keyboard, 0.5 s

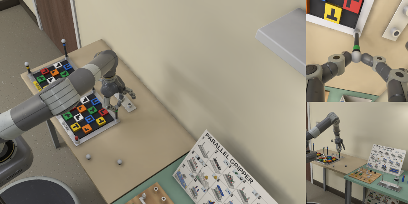R -108 1340 1000, 13 99 -11, 61 0 79, 15, tips 0 -21 175, 30 95 176, 0 17 177, -30 95 176. Base. Camera 1476, 4 79 61, 100 -5 0

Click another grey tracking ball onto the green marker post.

> f2 x15 thumb 0 -1 1 middle 0 -2 -1
